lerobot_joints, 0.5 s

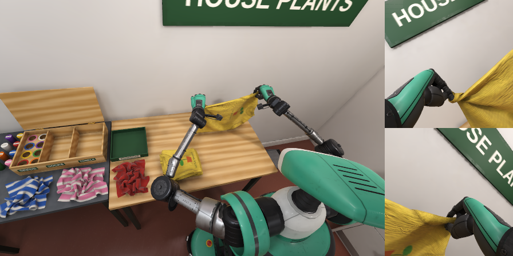R joints 75 47 -52 105 17 -63 56, 679 -197 328, 66 -3 -75, 75 -4 66, 0, tips 12 41 122, 17 54 124, 7 45 63, -10 43 56, -22 41 51. L joints 67 46 -47 101 34 -41 42, 680 140 298, 61 -28 -74, -74 15 -66, 0, tips 10 -58 116, 21 -31 114, 6 -46 63, -10 -43 56, -22 -42 51. Torso joints 233. Base. Camera -17 449 971, 60 -24 -76, -25 -96 10
{"right_j1.pos": 74.8, "right_j2.pos": 47.0, "right_j3.pos": -52.4, "right_j4.pos": 105.1, "right_j5.pos": 16.9, "right_j6.pos": -62.7, "right_j7.pos": 56.3, "right_grip.pos": 0, "right_thumb_x.pos": 12.1, "right_thumb_y.pos": 41.0, "right_thumb_z.pos": 122.4, "right_index_x.pos": 17.2, "right_index_y.pos": 54.1, "right_index_z.pos": 124.3, "right_middle_x.pos": 6.9, "right_middle_y.pos": 45.3, "right_middle_z.pos": 62.7, "right_ring_x.pos": -10.1, "right_ring_y.pos": 43.3, "right_ring_z.pos": 55.8, "right_little_x.pos": -21.7, "right_little_y.pos": 41.3, "right_little_z.pos": 51.3, "left_j1.pos": 67.1, "left_j2.pos": 45.9, "left_j3.pos": -46.8, "left_j4.pos": 101.1, "left_j5.pos": 33.8, "left_j6.pos": -41.5, "left_j7.pos": 42.3, "left_grip.pos": 0, "left_thumb_x.pos": 10.1, "left_thumb_y.pos": -57.7, "left_thumb_z.pos": 116.2, "left_index_x.pos": 20.7, "left_index_y.pos": -30.8, "left_index_z.pos": 114.1, "left_middle_x.pos": 6.2, "left_middle_y.pos": -46.4, "left_middle_z.pos": 62.9, "left_ring_x.pos": -10.0, "left_ring_y.pos": -43.2, "left_ring_z.pos": 55.8, "left_little_x.pos": -21.8, "left_little_y.pos": -41.7, "left_little_z.pos": 50.9, "t1.pos": 232.9, "forward.pos": 0.0, "left.pos": 0.0, "turn_left.pos": 0.0}

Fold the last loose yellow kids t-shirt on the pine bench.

{"right_j1.pos": 70.3, "right_j2.pos": 51.2, "right_j3.pos": -51.9, "right_j4.pos": 112.7, "right_j5.pos": 17.1, "right_j6.pos": -65.9, "right_j7.pos": 58.9, "right_grip.pos": 0, "right_thumb_x.pos": 18.8, "right_thumb_y.pos": 68.9, "right_thumb_z.pos": 108.4, "right_index_x.pos": 22.0, "right_index_y.pos": 26.3, "right_index_z.pos": 108.7, "right_middle_x.pos": 6.9, "right_middle_y.pos": 45.4, "right_middle_z.pos": 62.7, "right_ring_x.pos": -10.4, "right_ring_y.pos": 43.2, "right_ring_z.pos": 55.8, "right_little_x.pos": -21.3, "right_little_y.pos": 41.3, "right_little_z.pos": 51.4, "left_j1.pos": 62.1, "left_j2.pos": 49.7, "left_j3.pos": -46.1, "left_j4.pos": 108.9, "left_j5.pos": 31.2, "left_j6.pos": -44.7, "left_j7.pos": 45.8, "left_grip.pos": 0, "left_thumb_x.pos": 17.7, "left_thumb_y.pos": -69.2, "left_thumb_z.pos": 110.3, "left_index_x.pos": 21.9, "left_index_y.pos": -26.3, "left_index_z.pos": 110.8, "left_middle_x.pos": 6.4, "left_middle_y.pos": -44.8, "left_middle_z.pos": 63.4, "left_ring_x.pos": -10.1, "left_ring_y.pos": -43.5, "left_ring_z.pos": 55.7, "left_little_x.pos": -21.4, "left_little_y.pos": -41.7, "left_little_z.pos": 50.9, "t1.pos": 232.8, "forward.pos": -0.1, "left.pos": -0.1, "turn_left.pos": 0.0}
